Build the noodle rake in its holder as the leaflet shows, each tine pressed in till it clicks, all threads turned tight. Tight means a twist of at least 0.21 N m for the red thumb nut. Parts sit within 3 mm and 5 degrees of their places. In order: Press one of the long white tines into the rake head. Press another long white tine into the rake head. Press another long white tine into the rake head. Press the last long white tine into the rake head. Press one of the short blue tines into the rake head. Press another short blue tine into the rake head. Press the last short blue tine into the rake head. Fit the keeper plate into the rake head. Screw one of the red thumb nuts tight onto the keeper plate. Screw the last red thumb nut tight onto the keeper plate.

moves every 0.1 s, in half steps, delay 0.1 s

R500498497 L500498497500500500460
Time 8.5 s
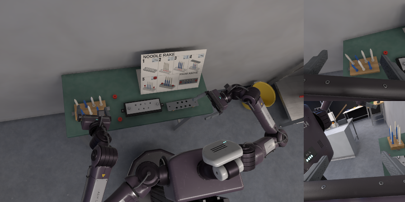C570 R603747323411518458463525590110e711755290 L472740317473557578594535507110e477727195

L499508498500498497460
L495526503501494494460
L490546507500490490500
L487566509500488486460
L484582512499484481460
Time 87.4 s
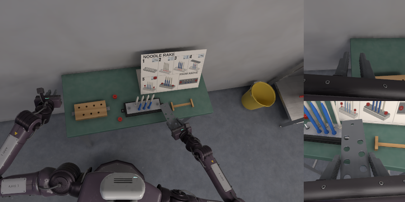C570 R581808321468560573591500540058e632746203 L414777351494564577600500507021e377743235

B482563459
B483561461
B483558463
B484555465
B485551467
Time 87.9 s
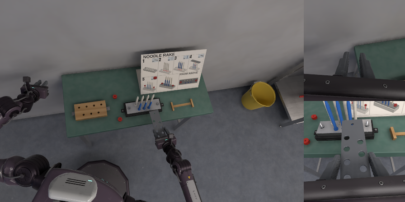C570 R561808308480560577597500526058e594746183 L401777363506564577600500492021e346743255

B486548469
B487543472
B488539475
B490534478
B491528482
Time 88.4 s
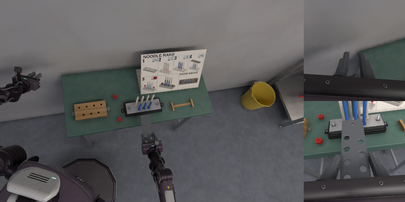C570 R545807300489560579599500514058e563746173 L392778374515564575598500480021e325743272

B493522485
B494517489
B496512492
B498506496
hold
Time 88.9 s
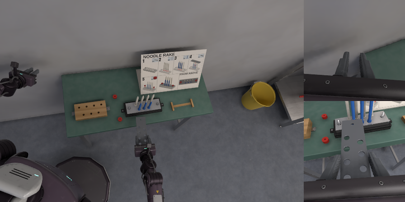C570 R537808297493560579600500509058e548745169 L388777379519564574597500475021e316743281

hold
hold
hold
hold
hold
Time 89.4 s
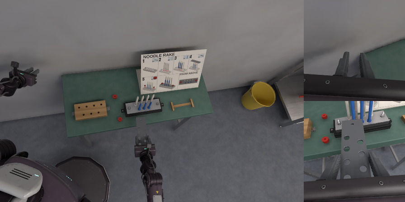C570 R538808297493560579600500509058e548745169 L389777379519564574597500475021e316743281

hold
hold
R503490500500506500500
R505480507500514500500
R507472513502524499500
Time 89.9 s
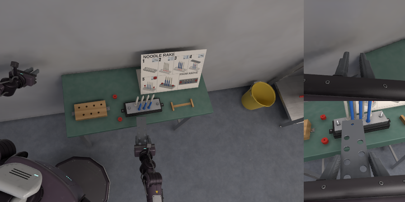C570 R538806298497561579600500504058e548746169 L389777379519564574597500475021e316743281

R510468517503530500500
R510464520501532502500
R511462522500534500500
R512462523502536499500
R512464523502536499500
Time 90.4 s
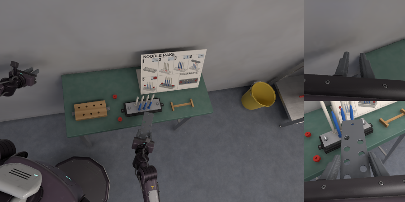C570 R541798303520561577597500475058e549752174 L389777379519564574597500475021e316743281

R510466525500534500500
R511468526501534502500
R511472529501536502500
R509476530500536500500
R508478531500534497500
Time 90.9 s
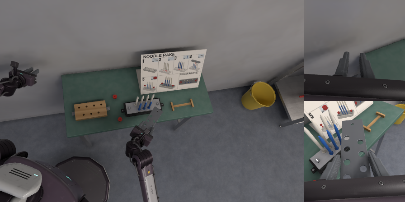C570 R544790311545561566582501443058e547767194 L389777379519564574597500475021e316743281

R508480531502532499500e425576622
R506482533502532499500e394586617
R503490532500534500500e401562595
R502494530498536501500e441518569
R502496530500536500500e481488556
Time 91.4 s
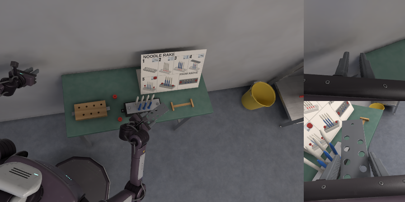C570 R547786321564560548560501420058e527787225 L388777379519564574597500475021e316743281

R503496532500534500500e500472552
R504498534500534500500e504464554
R503498532500534500500e501462553
R501498529500530500500e496462552
R499498523502522499500e494468543
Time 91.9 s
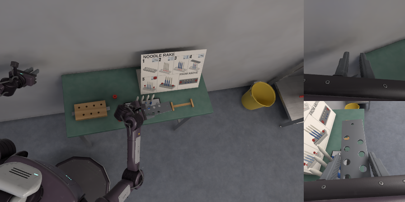C570 R548786331576561523529500404058e523781240 L389778379519564574597500475021e316743281

R499496513502516499500
R501496504500510500500
hold
hold
hold
hold
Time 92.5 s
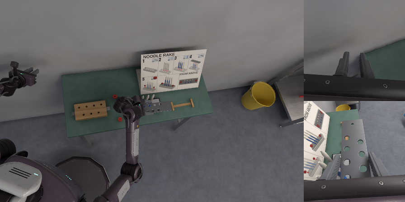C570 R548786335578561515519500402058e522776247 L388777379519564574597500475021e316743281

R499498496500500497500
R501498494
hold
hold
hold
R490496514
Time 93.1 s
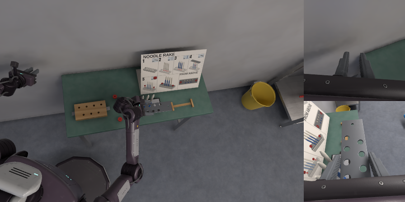C570 R548786334579560515519500402058e522776247 L388777379519564574597500475021e316743281

R482496533500498500500
R470496551
R464496560503498500500
R469500549
R480506531
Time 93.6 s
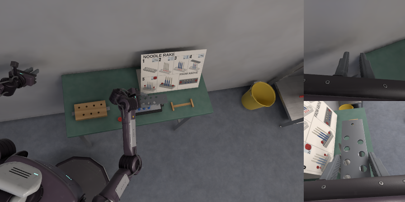C570 R541786348578560516519500402058e518766257 L388778379519564574597500475021e316743281

R491514511
R497522500
R499526496
R499526496
R499536496
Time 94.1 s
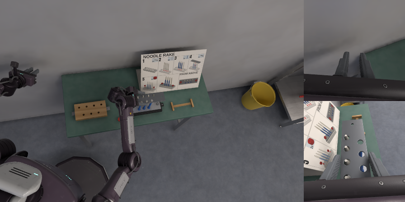C570 R540792350578560516520501402058e518765258 L389777379519564574597500475021e316743281

R499546496
R500552497
R500554497
R499556496
R499556496
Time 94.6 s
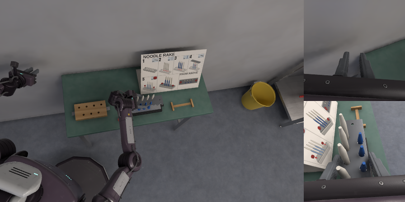C570 R540807350578560516520501402058e518766258 L388777379519564574597500475021e316743281

R499554496
R499546496
R499532496
R498522497
R498518497
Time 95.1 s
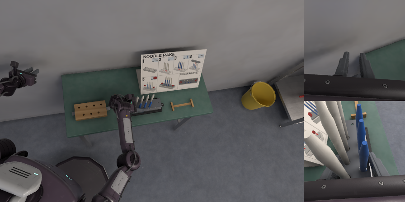C570 R540820350578560516520501402058e517766258 L388777379519564574597500475021e316743281

R499516496
R500516497
R500514497
hold
R499504496
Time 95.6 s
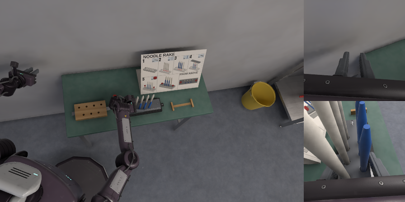C570 R540825350578560516520501402058e515766259 L388777379519564574597500475021e316743281

hold
hold
R500498497500500500500
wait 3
R499496496
hold
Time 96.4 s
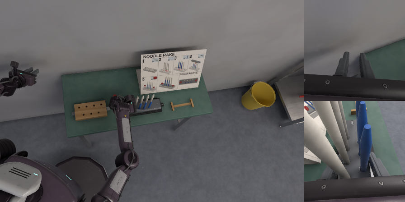C570 R540825350578560516520500402058e515766259 L388777379519564574597500475021e316743281

hold
hold
R500498497500500500512
hold
hold
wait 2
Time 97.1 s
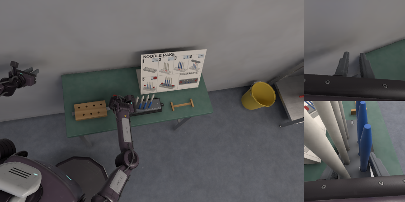C570 R540825350578560516520500402058e515766259 L388777379519564574597500475021e316743281

hold
R497496495
R484490492
R467480489501498502476
R444464491501494502500
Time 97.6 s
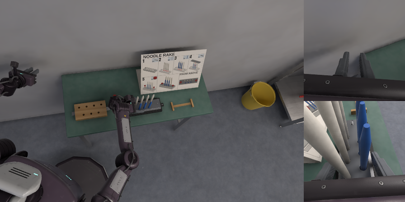C570 R537823350578560516520500402070e515768258 L388777379519564574597500475021e316743281

R430456496498490501500
R425464512498480501500
R425478526500472500500
R424492535500466500500
R424504535498466501500
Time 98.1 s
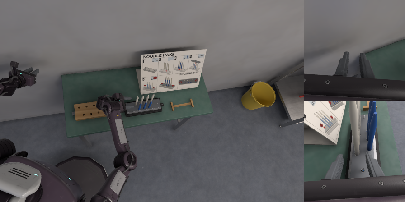C570 R517815354573561530538500407046e512768260 L388777379519564574597500475021e316743281

R430514530498468501500
R438518527498470501500
R455518520500476500500
R471512511501484502500
R487506502
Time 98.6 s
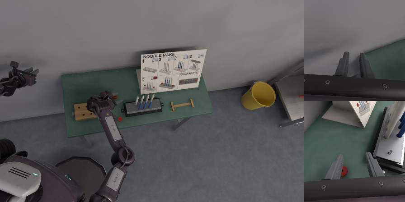C570 R502819361563561547560499420046e510765263 L388777379519564574597500475021e316743281

R496500498
hold
hold
B500499501
B503493505
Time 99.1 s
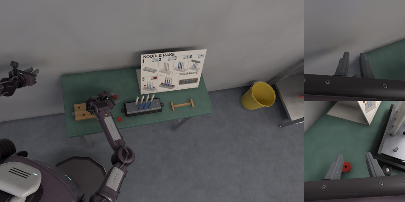C570 R500820362561562549562500422046e510765263 L388777379519564574597500475021e316743281

B508481512
B513469521
B517458528
B521451533
B523446536
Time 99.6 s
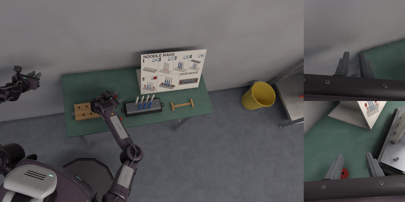C570 R507820364557562554569500427046e526765267 L395777371513564576599500483021e331743269

B524444538
B524445538
B522450535
B519456530
B515465524
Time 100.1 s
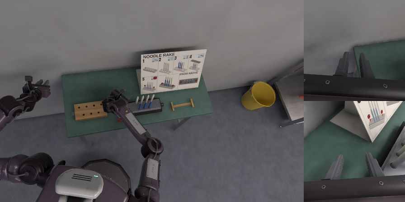C570 R517820370550562561577500437046e545765274 L404777362503564577600500496021e352743253

B510475517
B505488508
hold
hold
hold
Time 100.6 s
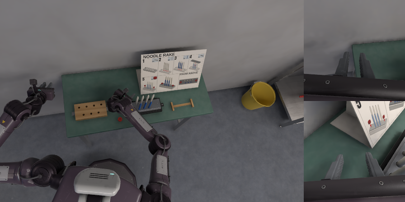C570 R519820371547562563580500440046e554765278 L407778359500564577600500500021e362743246

hold
hold
R495498493500494500500 L505496497
R479500491500486500500
R468500486500480500500
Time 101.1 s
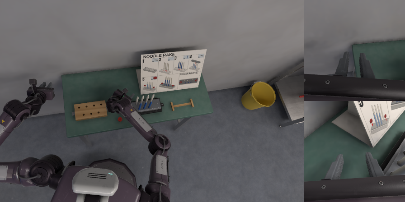C570 R518820371545562564582500443046e555765278 L408777360500564577600500500021e362743247

R461502483498474501500
R457504481498468501500
R455504478498466501500
R453502479498466501500
R453502479498468501500
